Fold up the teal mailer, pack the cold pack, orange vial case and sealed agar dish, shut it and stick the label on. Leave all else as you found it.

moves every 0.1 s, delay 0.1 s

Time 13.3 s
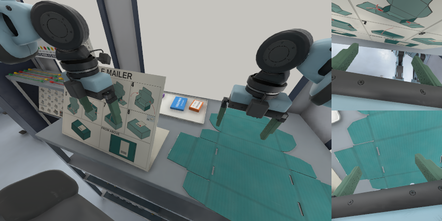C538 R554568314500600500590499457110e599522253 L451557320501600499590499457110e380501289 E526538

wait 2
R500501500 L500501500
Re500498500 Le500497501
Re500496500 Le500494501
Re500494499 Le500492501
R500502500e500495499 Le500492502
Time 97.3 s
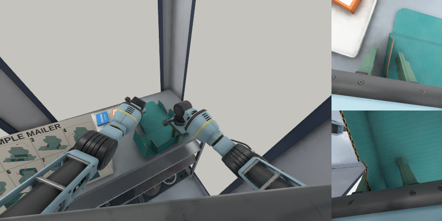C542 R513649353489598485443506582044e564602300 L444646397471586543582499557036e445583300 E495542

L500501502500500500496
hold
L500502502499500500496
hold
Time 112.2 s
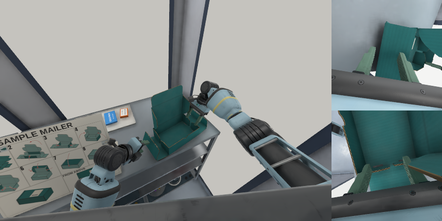C542 R537633374467592479444499583065e573582312 L474636334539570560560431541046e434630234 E495542

L519504512499499501500
L517494513499499503500
L516487512498498505500
L516487513497497509500
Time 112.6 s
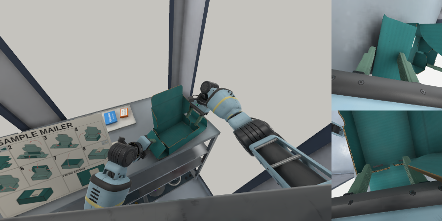C542 R536633374467592479444499583065e573582312 L481636339536572560561433543046e441629241 E495542

L518489513497497512500e517491531
L519492514496497515500e512488535
L520496514496497516500e509485538
L519499513496497517500e509484537
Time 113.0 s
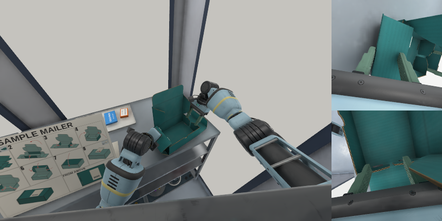C542 R537633375467592479444499583065e573582312 L488631344518580557571449549046e447624256 E495542

L516503511496497517500e507483536
L513505509496497517500e509483530
R503516497 L510508507496498517500e509483526
L507513505496498517500e506484523
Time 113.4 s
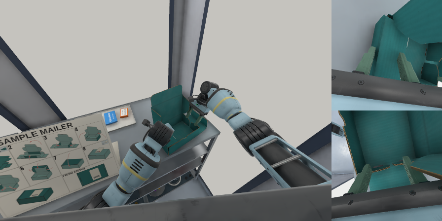C542 R536633375467592479444498582065e573582312 L494633348490585552579476556046e451617269 E495542

L504519503496499517500e507487517
L504525503497500515500e506490512
L504527503497500512500e504492510
L503519502498501506500e502495506
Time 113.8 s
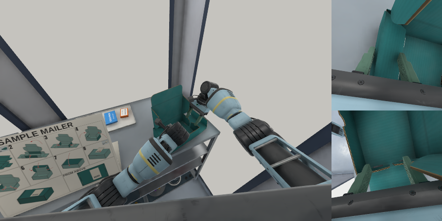C542 R536633375467592479444499583065e572582312 L494640348467582547581499558047e453611276 E495542

L503510502499501501500e500499501
hold
hold
L499503501500501498492
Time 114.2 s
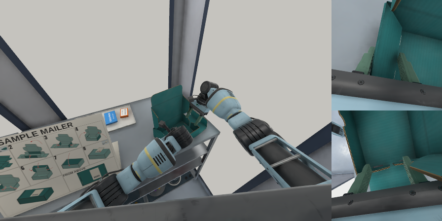C542 R536633375467592479443499582065e572582312 L494642348466582547581501558047e453611277 E495542

L495504498
L493505497500501498492
L492506497500500499492
L495506499500500500492
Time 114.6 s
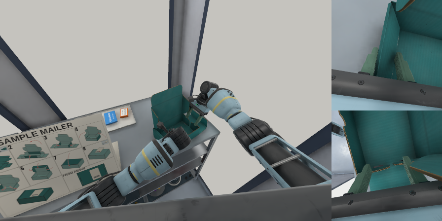C542 R536633374467592479443499582065e572582312 L492643346468582547582499558032e450613275 E495542

L497506500
L497508500499499501492
L497509500
L498507501499500500492
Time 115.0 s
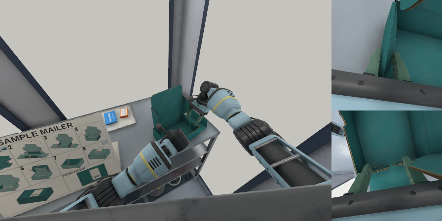C542 R536633375467592479444499583065e572582312 L492644347467581548582499558021e450614274 E495542

L498507501
L499506502499500500492
hold
hold
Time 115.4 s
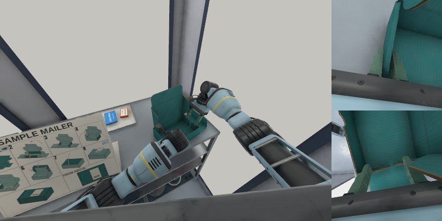C542 R536633375467592479444499583065e572582312 L491645346466582547581500558015e450614274 E495542

L500505503500501499494
L501505503500501499494
L501505503500501500494
L502505504500501500494
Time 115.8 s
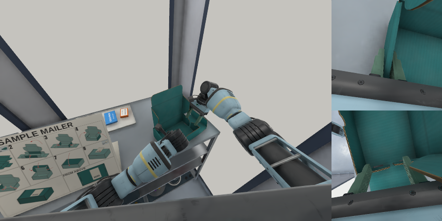C542 R536633375467592479444499583065e572582312 L491645346466582547581501558010e450614274 E495542

L502506504500500499495
L502505504501501499495
L503505504501501499495
hold
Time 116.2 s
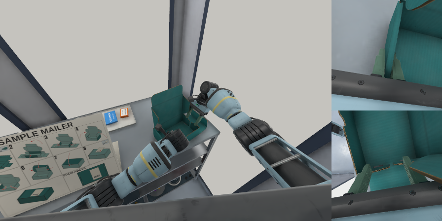C542 R536633375467592479444499583065e572582312 L491645346466582546581501558008e450614274 E495542

hold
hold
hold
L503506505501501499508
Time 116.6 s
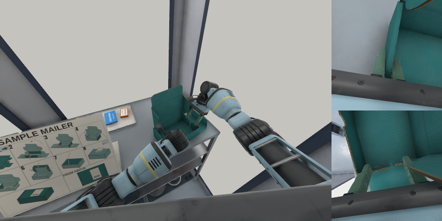C542 R536633375467592479444499583065e572582312 L491645346466582546581501558008e450614274 E495542

R503513498 L503507505504501500500
R503509498 L502509506507501503500
R503506498 L501511506509501505508
R502503498 L500513506510501506500
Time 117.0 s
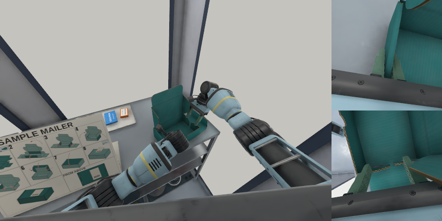C542 R537633374467592478444499583066e573583312 L491645347464579550581500558010e450614274 E495542

R501503499
hold
hold
hold
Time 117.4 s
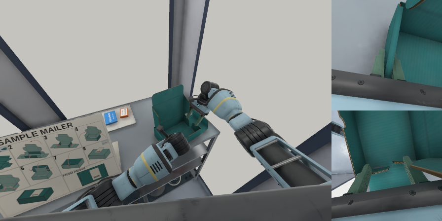C542 R537633374468592478444500583066e573583311 L491645347464577552582500557010e449614274 E495542

R503494502501500499500 L499510502
R505486502503502498500 L499507502
R505482499502509498500 L499504502505499503500
R506486494500515498500 L499501502
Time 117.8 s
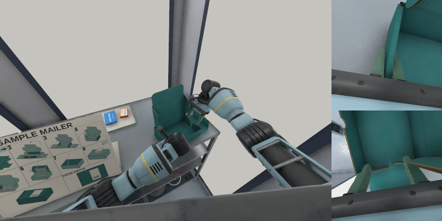C542 R538628373469593482446498584066e577585309 L491644347463576554582500557010e449614273 E495542

R505488493499517499500 L498499502
R503489493498518500500 L498497502
R501489494498518500500
R501491494497518500500e511506493 L500500499500500500500
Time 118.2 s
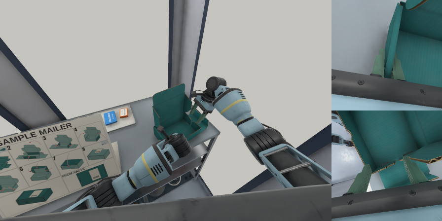C542 R539621370466594491473499596066e583589305 L490643347461573556582500558009e449614273 E495542

R500496493496518502500e512504494
R497501493494517503500e507506493 L499502499
R491502494494517503500 L490502496500501500500
R485503494494517503500 L480503492500502500500e476507495
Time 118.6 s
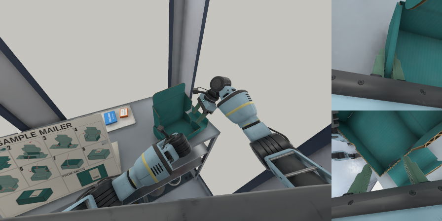C542 R538619368462592494497505600066e586592302 L489642347461573556582500558009e447615272 E495542

R482502494494517503500 L475502492500503500500
R482501495494517503500 L475501493500503500500
R483502496494517503500 L476502492499503500500
R485502497494517503500 L476502491500503500500
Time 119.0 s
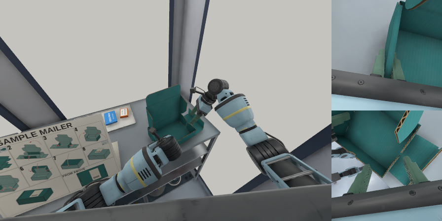C542 R531619366457590497522513597066e583596300 L479643343463573558584500554009e435618269 E495542

R486503497493516503500 L476501492500503500500
R488504498493516503500 L475502492500503500500
R493507502491515504500 L475502492500502499500
R499512504490514505500 L475501492500502500500e472500490
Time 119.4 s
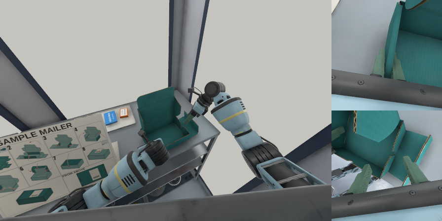C542 R526620365453588500544524586066e580599299 L469643340466573559587500549009e424620264 E495542

R503514506489514506500 L476501492500503500500e472499491
R503513506489514506500 L476501493500503500500e473499489
R503513505489513506500 L476502492500503500500e474499488
R504512504490513506500 L478501493e476497488
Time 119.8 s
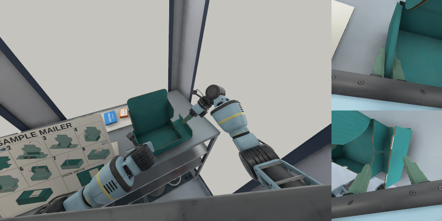C542 R526625367445583496558542570066e578600298 L458643336469573561589500546009e411619259 E495542

R502516502489513506500 L486504495500501500500
R498518501489513507500 L495506499
R495522500489513508500 L499508499
R493522500490512507500 L500510499
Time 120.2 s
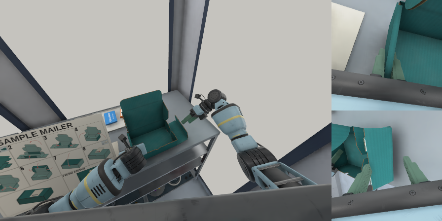C542 R526633368435575495565560547066e576603297 L453643336470574561589500545010e408618258 E495542

R493519500491510506500
R495514500493508505500
R497507500497505503500
hold
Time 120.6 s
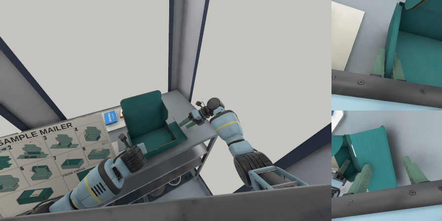C542 R524640368429570495565569532066e574606295 L453644336470574560589500545010e408619258 E495542

R500500501 L500508498
R500500501500500499500
hold
hold
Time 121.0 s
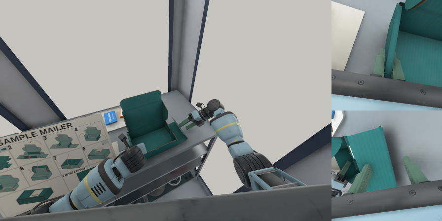C542 R524640368429570496566568532066e574606295 L453644336470574560589500545009e408619258 E495542

R492506502500498500480
R485511502500497500500
R481507498
R482498494
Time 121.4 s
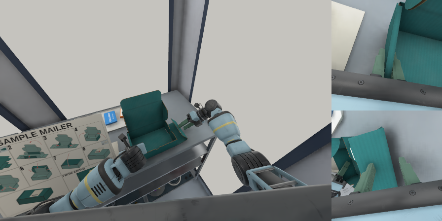C542 R520643368429570494565568534046e570605296 L453644335470574560589500545010e408619258 E495542

R485489493501500499500
R487484493502501498500
R486483493504501497500
R484485492505502495500
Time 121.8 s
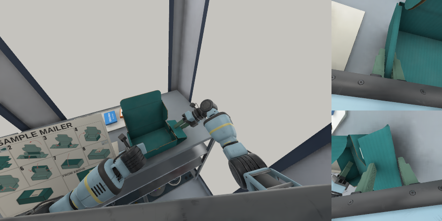C542 R513637365431572497567565535046e569608293 L453644335470574560589499545009e408619258 E495542

R483488492508503492500
R481492490510503491500
R479496489511503490500
R480499491512503489500
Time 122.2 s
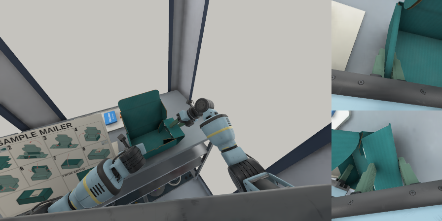C542 R506633361442581511577550540047e568612289 L452644335471574560589499545009e408619258 E495542

R483502492512503489500
R485504493512502490500
R488507494513502490500
R492510496513502489500
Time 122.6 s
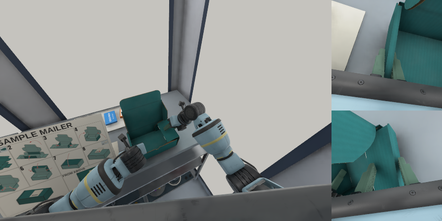C542 R501633359455585527584531544047e567615285 L452644335470574560589500545010e408619258 E495542

R495515498513501489500
R497521499512501489500
R499526499511501490500
R501528499508500491500
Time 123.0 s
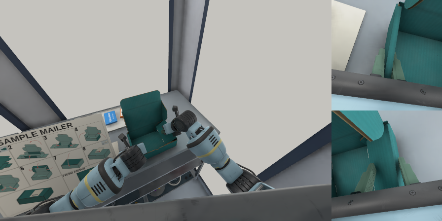C542 R499637358468583546588509546048e567618281 L452644336470576558589500546010e408619259 E495542

R503528499503500493500
R504528499499500495500
hold
R504526500496500495507
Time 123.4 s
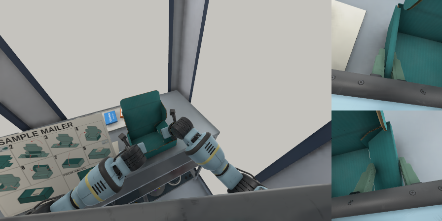C542 R498638359469579553588503547049e568619280 L452644336470575559589500546010e408619259 E495542

hold
R505525500496500494492
R508526502
R512527505
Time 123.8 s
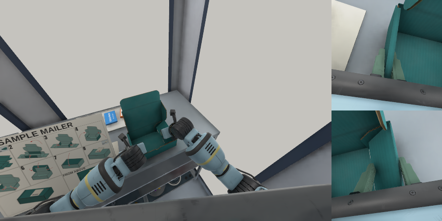C542 R498638359470579553588503547048e568619280 L452644336470575559589500546010e409619259 E495542

R515528507
R512519508498500497492
R505503506501500499500
R501505503501500500492
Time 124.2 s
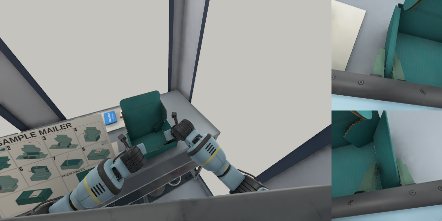C542 R502645360473582550588500547034e569619279 L452644335470574559589500545010e408619258 E495542

R501507502
R500509501500500500492
R500509501
R499510500500499500492
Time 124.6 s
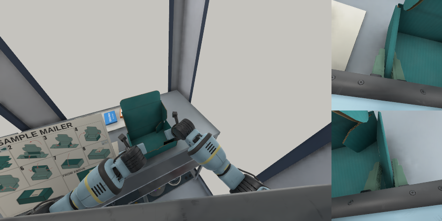C542 R503645361474582551589500546019e569619280 L452644335470575559589500546010e408619258 E495542

hold
R499510501501499500494
R500509501
R498509500501499501497
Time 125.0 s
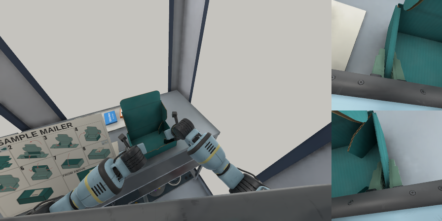C542 R503645361475583550589499546007e569618280 L452644335470575559589500546010e408619258 E495542

hold
hold
R497511502508499505500 L503509502502500501500
R496512503513499508500 L505511503502499501500
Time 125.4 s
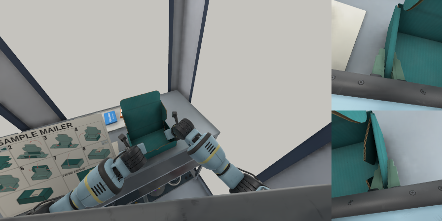C542 R503645361474582551589499546006e570619279 L452644335470575559589500546010e409619259 E495542

R496514502511499506508 L505512503
R496515502
hold
hold
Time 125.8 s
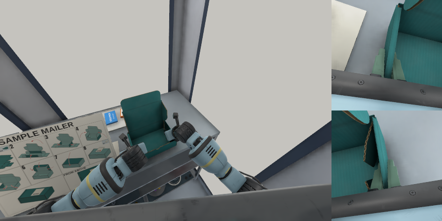C542 R503645362472577558589498546006e571620278 L453644336470575558589500546010e409619259 E495542

hold
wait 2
R498519500
R498522500 L504512503
R498523499504499504500
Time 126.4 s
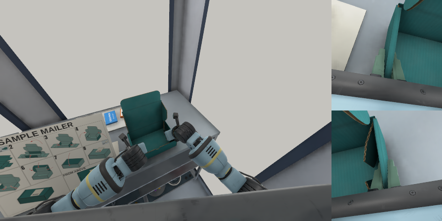C542 R503645363471576558589498546006e571620278 L453644336470575558589500546010e409619260 E495542

hold
hold
hold
hold
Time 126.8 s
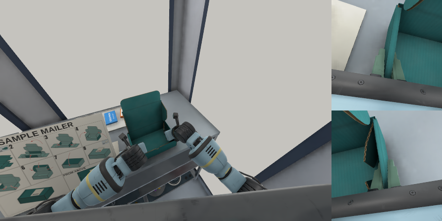C542 R503645363471576558589499546006e571620278 L453644336470576558589500546010e409619260 E495542

R498519499
R498516499
R498513499
R498509499
R498506499
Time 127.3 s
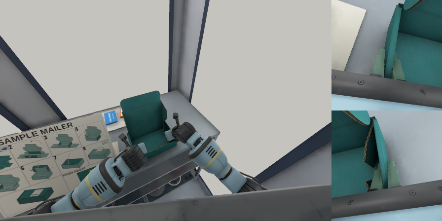C542 R503644362471576558589499546006e571620277 L453644336469575559589500546010e409619259 E495542

R498504499
hold
R498505499
hold
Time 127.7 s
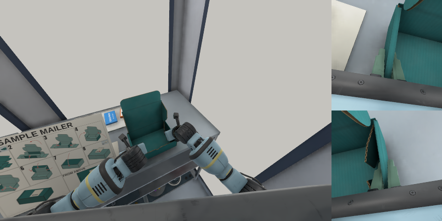C542 R503643362471575559589499546006e571620277 L453644336469575559589500546010e409619259 E495542

hold
hold
R498511499
R498515499
R498518499
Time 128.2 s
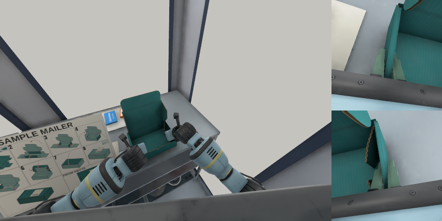C542 R503643363470575560589499546006e571620277 L453644336470575559589500546010e409619259 E495542

R498521499 L504512503
R498522498
hold
hold
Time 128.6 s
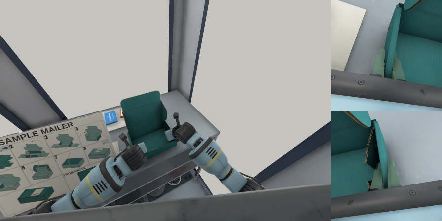C542 R503644363470575560589499546006e571620277 L453645336470576558589500546010e409619260 E495542

hold
R498524498
R498526498
R498526498
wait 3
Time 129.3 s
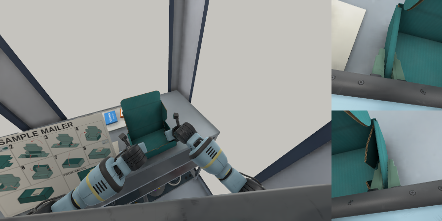C542 R503644363471575559589499546006e571620277 L453644336470576558589500546010e409619260 E495542

hold
R498522499
R498518499
R498515499
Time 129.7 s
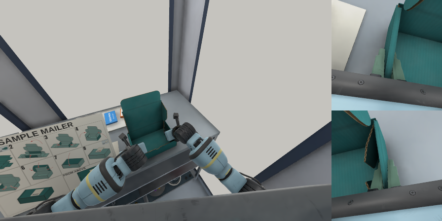C542 R503644362471575559589499546006e571620277 L453644336470576558589500546010e409619259 E495542

R498511499
R498508499
R498505499
R498505499
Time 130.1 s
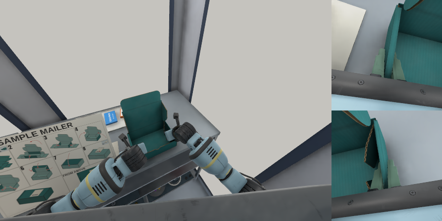C542 R503644362471575559589499546006e571620277 L453644336470575559589500546010e409619259 E495542

L504512503
hold
hold
R497511499
R497515499
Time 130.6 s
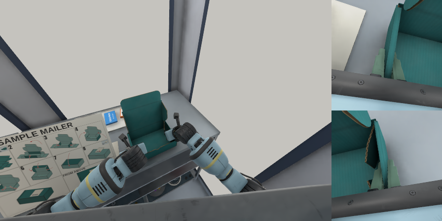C542 R503643362470575560589499546006e571620276 L453644336469575559589500546010e409619259 E495542

R498519499
R498522499
R498523498
hold
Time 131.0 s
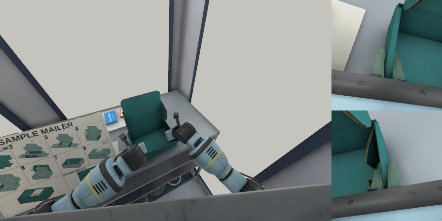C542 R503644363470574560589499546006e571620277 L453645337470576558589500546010e409619260 E495542

hold
hold
R498524498
R498527498
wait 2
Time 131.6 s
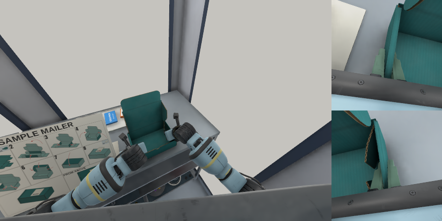C542 R503644363471575559589499546006e571620277 L453644337470576558589500546010e409619260 E495542

hold
hold
hold
R498522499
R498519499
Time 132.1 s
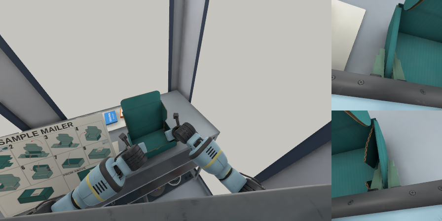C542 R503644363471575559589499546006e571620277 L453644336470576558589500546010e409619260 E495542

R498515499
R498511499
R498508499
R497505499
